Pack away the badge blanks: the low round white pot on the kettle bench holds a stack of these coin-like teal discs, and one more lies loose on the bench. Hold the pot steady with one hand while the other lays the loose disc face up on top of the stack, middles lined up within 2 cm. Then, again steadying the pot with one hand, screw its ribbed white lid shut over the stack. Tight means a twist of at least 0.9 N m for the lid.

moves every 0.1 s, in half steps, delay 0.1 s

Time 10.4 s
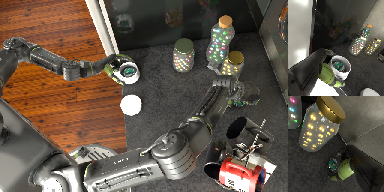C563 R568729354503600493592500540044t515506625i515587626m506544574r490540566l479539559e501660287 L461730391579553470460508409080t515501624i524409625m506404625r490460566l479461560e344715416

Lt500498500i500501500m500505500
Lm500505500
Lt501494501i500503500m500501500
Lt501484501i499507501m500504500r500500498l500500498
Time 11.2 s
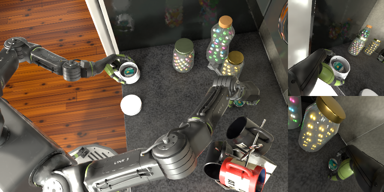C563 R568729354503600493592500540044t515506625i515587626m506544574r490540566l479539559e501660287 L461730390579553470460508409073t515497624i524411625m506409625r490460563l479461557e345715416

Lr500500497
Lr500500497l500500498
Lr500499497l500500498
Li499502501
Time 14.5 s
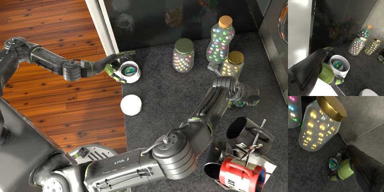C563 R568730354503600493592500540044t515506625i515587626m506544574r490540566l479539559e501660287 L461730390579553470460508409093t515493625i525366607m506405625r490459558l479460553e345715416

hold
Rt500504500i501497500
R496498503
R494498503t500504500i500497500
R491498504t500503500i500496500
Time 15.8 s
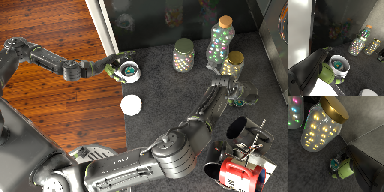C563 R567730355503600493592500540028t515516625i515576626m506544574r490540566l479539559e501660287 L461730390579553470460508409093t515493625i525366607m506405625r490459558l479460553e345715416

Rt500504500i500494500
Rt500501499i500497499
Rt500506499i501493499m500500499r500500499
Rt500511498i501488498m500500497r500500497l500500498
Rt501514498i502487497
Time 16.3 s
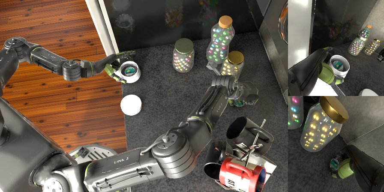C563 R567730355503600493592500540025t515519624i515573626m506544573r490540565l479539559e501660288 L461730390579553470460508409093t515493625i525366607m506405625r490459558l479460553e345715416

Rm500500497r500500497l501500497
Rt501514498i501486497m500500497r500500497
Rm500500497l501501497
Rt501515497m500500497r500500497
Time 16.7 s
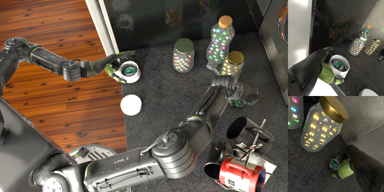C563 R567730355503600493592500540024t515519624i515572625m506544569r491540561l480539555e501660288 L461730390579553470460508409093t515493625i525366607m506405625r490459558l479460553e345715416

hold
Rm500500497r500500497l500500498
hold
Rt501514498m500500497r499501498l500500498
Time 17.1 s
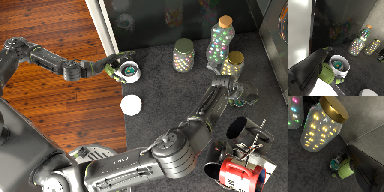C563 R567730355503600493592500540024t515519624i514572625m506544566r491540559l479540553e501660288 L461730390579553470460508409093t515493625i525366607m506405625r490459558l479460553e345715416

hold
hold
R497494501m500501499r500501499l500501499
R496490500
R494478499
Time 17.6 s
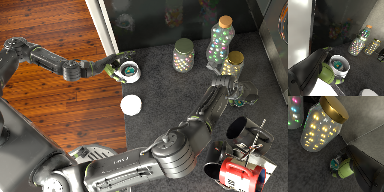C563 R567730355503600493592500540024t515519625i514572625m506544563r490541557l479540552e501660288 L461730390579553470460508409093t515493625i525366607m506405625r490459558l479460553e345715416

R491468495t501514497r500501499l500501500
R479456493500498500500
R465448490
R444446486500496500500
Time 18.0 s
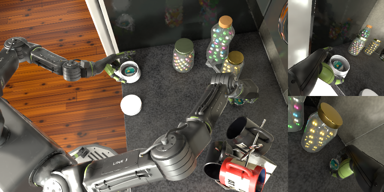C563 R565723354503600493591500541024t515519624i514572625m506545563r490542556l478542551e500654283 L461730390579553470460508409093t515493625i525366607m506405625r490459558l479460553e345715416

R426450481500494500500
R409458476500492500500
R399466473502488501500
R396472465499482502500
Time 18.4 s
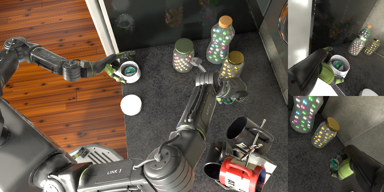C563 R548714350504600494589499545024t515519624i514572625m506545563r490542556l478542551e496646270 L461730390579553470460508409093t515493625i525366607m506405625r490459558l479460553e345715416

R400474458499478502500
R404476446499470502500
R406478438499462502500
R410480431499458502500
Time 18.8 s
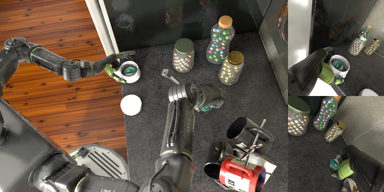C563 R530709342505600495581499558024t515519624i514572625m506545563r490542556l478542551e493645255 L461730390579553470460508409093t515493625i525366607m506405625r490459558l479460553e345715416

R414480431499456502500
R422482438499460502500
R433486448499466502500
R450490462497474501500
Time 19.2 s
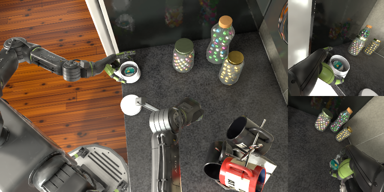C563 R510705326506600497558499582024t515519624i514572625m506545563r490542556l478542551e491666230 L461730390579553470460508409093t515493625i525366607m506405625r490459558l479460553e345715416

R468494476497482501500
R483496489
hold
hold
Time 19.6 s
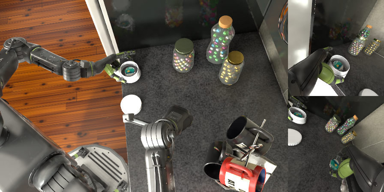C563 R505704322507600497549499587024t515519624i514572625m506545563r490542556l478542551e491675227 L461730390579553470460508409093t515493625i525366607m506405625r490459558l479460553e345715416

R497496501499498502500
hold
R498498499500500500500t500514497i503486497r499501500
hold
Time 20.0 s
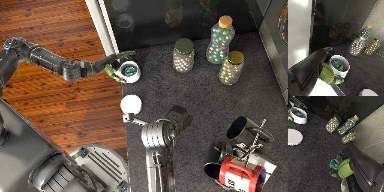C563 R505704322506600497548500588024t515519624i514572625m506545563r490542556l478542551e491674228 L461730390579553470460508409093t515493625i525366607m506405625r490459558l479460553e345715416

hold
R489500499505498503500
R480502498510494507500
R472506501515488510500
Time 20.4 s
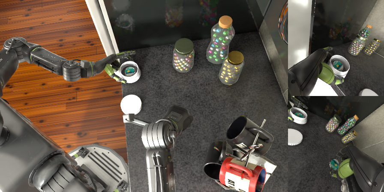C563 R504705322504600500547499588024t514519624i516572625m506545563r489543556l478542551e491681227 L461730390579553470460508409093t515493625i525366607m506405625r490459558l479460553e345715416

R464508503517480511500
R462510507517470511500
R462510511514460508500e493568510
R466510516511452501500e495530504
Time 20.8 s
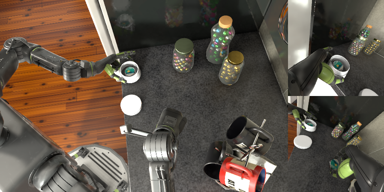C563 R497707323496599510534492594024t514519624i516572625m506545563r489543556l478542551e491698229 L461730390579553470460508409093t515493625i525366607m506405625r490459558l479460553e345715416

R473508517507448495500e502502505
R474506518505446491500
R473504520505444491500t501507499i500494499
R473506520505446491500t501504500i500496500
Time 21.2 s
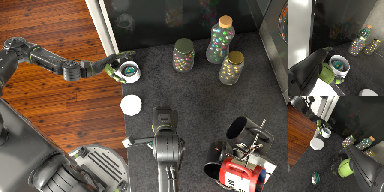C563 R491709327494599514492486599004t515532622i517558622m506545563r489543556l478542551e492698230 L461730390579553470460508409093t515493625i525366607m506405625r490459558l479460553e345715416

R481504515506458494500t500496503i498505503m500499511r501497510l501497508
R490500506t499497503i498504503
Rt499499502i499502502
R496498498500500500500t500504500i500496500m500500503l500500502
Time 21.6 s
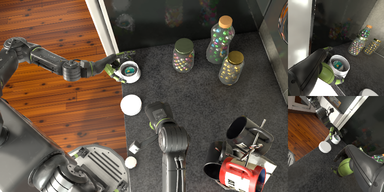C563 R488710330494599515468484593006t515531624i516561625m506543571r490540564l479539557e494695232 L461730390579553470460508409093t515493625i525366607m506405625r490459558l479460553e345715416

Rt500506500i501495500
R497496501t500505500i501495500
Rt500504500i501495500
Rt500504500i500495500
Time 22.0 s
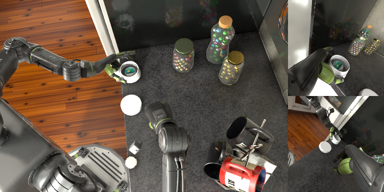C563 R488710329494599515468484593000t515537624i516556626m506543574r490540566l479539559e494695232 L461730390579553470460508409093t515493625i525366607m506405625r490459558l479460553e345715416

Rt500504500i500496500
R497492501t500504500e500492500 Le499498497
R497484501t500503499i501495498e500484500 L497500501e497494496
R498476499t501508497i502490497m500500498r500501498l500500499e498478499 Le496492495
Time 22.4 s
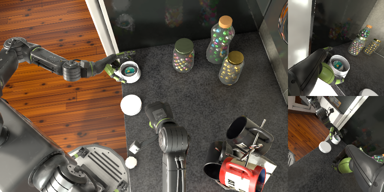C563 R488710329494599515468484593000t515540625i516553626m506543574r490540566l479539559e494695232 L461730390579553470460508409093t515493625i525366607m506405625r490459558l479460553e345715416

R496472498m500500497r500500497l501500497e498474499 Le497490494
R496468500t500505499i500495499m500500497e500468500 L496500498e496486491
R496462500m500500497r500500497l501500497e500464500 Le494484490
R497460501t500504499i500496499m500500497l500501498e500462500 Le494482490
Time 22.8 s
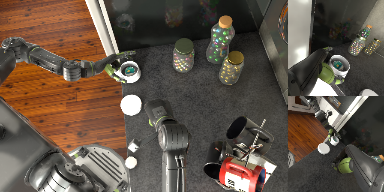C563 R488703329494599515469484594000t515540625i517551625m506543571r491540563l479539557e494687232 L461730390579553470460508409093t515493625i525366607m506405625r490459558l479460553e343712414

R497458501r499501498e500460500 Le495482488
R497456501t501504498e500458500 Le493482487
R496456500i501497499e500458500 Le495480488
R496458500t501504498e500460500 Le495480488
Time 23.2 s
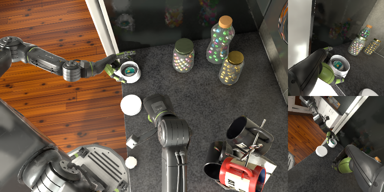C563 R488694329494599515469484593000t515539624i517550625m506543569r490541561l479540555e494678232 L461730390579553470460508409093t516493625i525366607m506405625r490459558l479460553e342707411

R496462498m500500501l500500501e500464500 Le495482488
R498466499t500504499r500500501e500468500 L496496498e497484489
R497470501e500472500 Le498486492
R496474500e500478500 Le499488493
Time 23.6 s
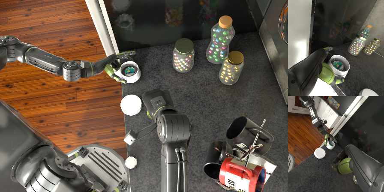C563 R488687329494599515468484594000t515538624i517549625m506543569r490541562l478540556e494671232 L461730390579553470460508409092t516493625i525366607m506405625r490459558l479460553e342704409

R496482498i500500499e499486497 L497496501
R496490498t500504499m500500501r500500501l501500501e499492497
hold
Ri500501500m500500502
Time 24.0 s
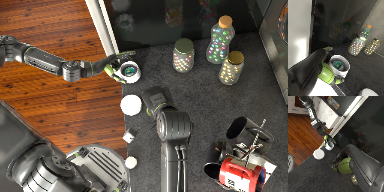C563 R488684329494599515469484594000t515538625i517549625m506543570r490541563l479540556e494668232 L461730390579553470460508409093t516493625i525366607m506405625r490459558l479460553e341703408

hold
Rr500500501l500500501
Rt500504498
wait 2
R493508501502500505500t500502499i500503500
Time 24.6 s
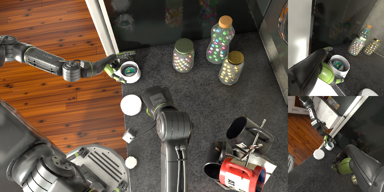C563 R488684329494599515469484593000t515538624i518549625m506543572r490541564l479540558e494668232 L461730390579553470460508409093t515493625i525366607m506405625r490459558l479460553e341703408

R486524501501500514500t500490501i499515503m500500501
R475546500500500525500t500475501i498531503m500500502r500500502l500500501
R466564500503500533500t500469500i498536501m500500502
R460578494501502541500i499526499m500500502
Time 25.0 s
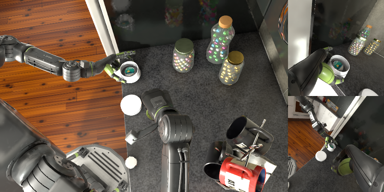C563 R485689330484597516470480593009t515528625i517560628m506543573r490541564l479540558e492673231 L461730390579553470460508409093t515493625i525366607m506405625r490459558l479460553e341703408

R457584483498504546500t500489499i499514497l500499501
R458580464490506544500i499505498
R461568445482508538500
R466556425474508531500t500501500i500500499l501500500
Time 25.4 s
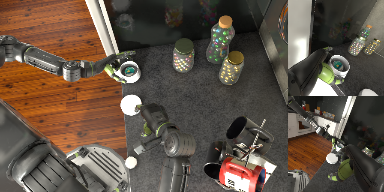C563 R476707326454587515481474595044t515506624i515587626m506543574r490541566l478539559e483691228 L461730390579553470460508409093t515493625i525366607m506405625r490459558l479460553e341703408

R468548412470508530500
R471540414470508527500i500499500
R476532426472508522500
R484522446479504514500
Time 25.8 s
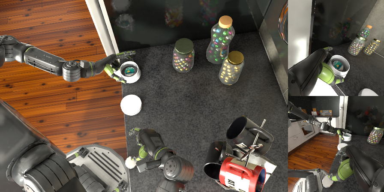C563 R468719306434575501493492599043t515507624i515587625m506543574r490541566l479539559e467695216 L461730390579553470460508409092t515493625i525366607m506405625r490459558l479460553e341703408

R487514466486502509500
R492506485
hold
hold
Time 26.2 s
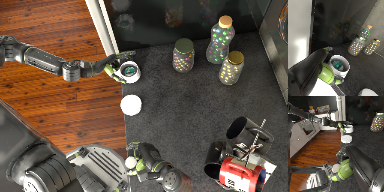C563 R466722300429571497495499600043t515507624i515586626m506543574r490541566l479539559e464695213 L461730390579553470460508409093t515493625i525366607m506405625r490459558l479460553e341703408

hold
R500502500
R501508498
R503516499497500501500e504494500
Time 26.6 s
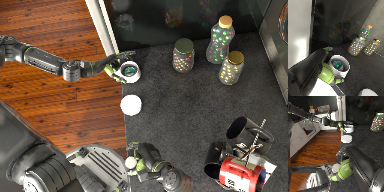C563 R466722300430571497495500600043t515507624i515586626m506543574r490541566l479539559e464695214 L461730390579553470460508409093t515493625i525366607m506405625r490459558l479460553e341703408

R504522497e506494501
R504524497
R501524498
R500516500
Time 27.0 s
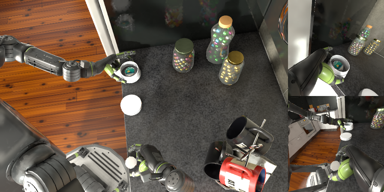C563 R468727299429570496495501600043t515507624i515586626m506543574r490541566l479539559e465694214 L461730390579553470460508409093t515493625i525366607m506405625r490459558l479460553e341703408

R497508501
R497502501
hold
hold
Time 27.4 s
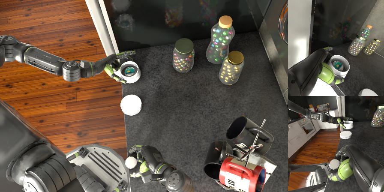C563 R468730299429571496495501600043t515507624i515586626m506543574r490541566l479539559e465695214 L461730390579553470460508409093t515493625i525366607m506405625r490459558l479460553e341703408

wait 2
R497500501
R497504501
R497508501503498499500
R497508501
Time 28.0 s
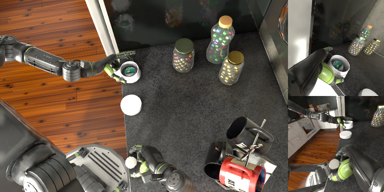C563 R468731299429571496495501600043t515507624i515586626m506543574r490541566l479539559e464695214 L461730390579553470460508409093t515493625i525366607m506405625r490459558l479460553e341703408

R497506501500500500500
R497506501
R497508501
R497498501t500501500
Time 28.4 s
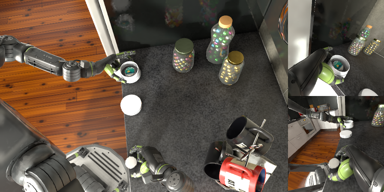C563 R468732299429571496494500600043t515507624i515586626m506543574r490541566l479539559e464696215 L461730390579553470460508409093t515493625i525366607m506405625r490459558l479460553e341703408

R496496498
hold
hold
hold
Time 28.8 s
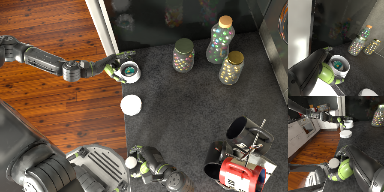C563 R468732299429571496494500600042t515507624i515586626m506543574r490541566l479539559e464696215 L461730390579553470460508409093t515493625i525366607m506405625r490459558l479460553e341703408

hold
R497498501t500505500i500496499
Ri500496500
R496498503t500505500i500495500
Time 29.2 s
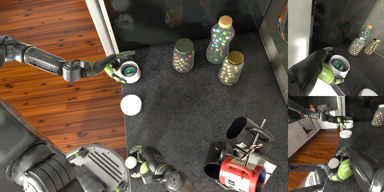C563 R468732299429571496494500600039t515510624i515584625m506543574r490541566l479539559e464696215 L461730390579553470460508409092t515493625i525366607m506405625r490459558l479460553e341703408

Rt500504500i500494500
Rt500504500
Ri500495500
Rt500503500i500495500
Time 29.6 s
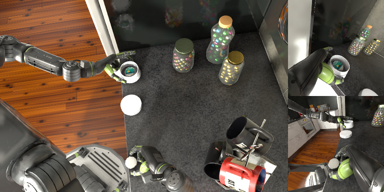C563 R468732300429571496494500600031t515515624i515578625m506543574r490541566l479539559e464696215 L461730390579553470460508409093t515493625i525366607m506405625r490459558l479460553e341703408

Rt500504500i500495500
R498500499t500504500i500495500
Rt500504500i500495500
Rt500502500i500497500
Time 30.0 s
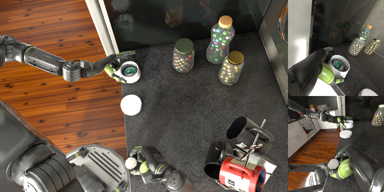C563 R468732300429571496494500600026t515517624i515574626m506543574r490541566l479539559e464696215 L461730390579553470460508409092t515493625i525366607m506405625r490459558l479460553e341703408

R496502500t500506499i501493499m500500497r500500498l500500498
Rt500508499i501492498r500500497
R496500500t500510499i501490498m500500497l501500497
Rm500500497r500500497
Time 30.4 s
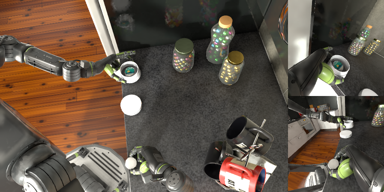C563 R468732300429571496494500600024t516518624i516572625m506543571r490540563l479539557e464696215 L461730390579553470460508409092t515493625i525366607m506405625r490459558l479460553e341703408

R497500501m500500497r500500497l501501498
Rm500500497l500500498
Ri500492499m500500497r500500497l500500498
hold
Rm500500497r500501497l500501498
hold
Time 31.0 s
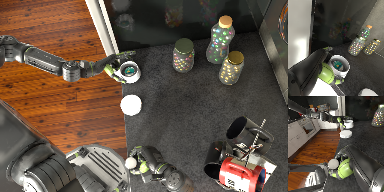C563 R468732300429571496494500600024t516518625i515572625m506543567r490540559l479539554e465696215 L461730390579553470460508409093t515493625i525366607m506405625r490459558l479460553e341703408

Rt499509498m500500497r500501498l500501498
hold
hold
Rm500502499r499501499l500501499
hold
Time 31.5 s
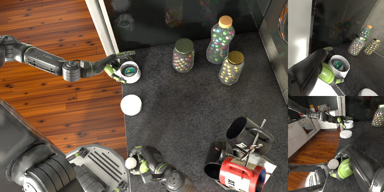C563 R468732300429571496494500600024t516518624i515572625m506543563r490541557l478541552e465696215 L461730390579553470460508409092t515493625i525366607m506405625r490459558l479460553e341703408

hold
R501500503
R504500505
R512498511501500498500
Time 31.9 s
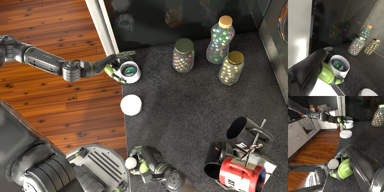C563 R468732300429571496494500600025t516518624i515572625m506545563r490542556l478542551e465696215 L461730390579553470460508409092t515493625i525366607m506405625r490459558l479460553e341703408

R518496517500500496500
R523490524502498488500
R525486529502496479500t500506500i501494499m500499501r500501500
R524482536505492466500t500504500i500496499m500499502r500500501l501499502
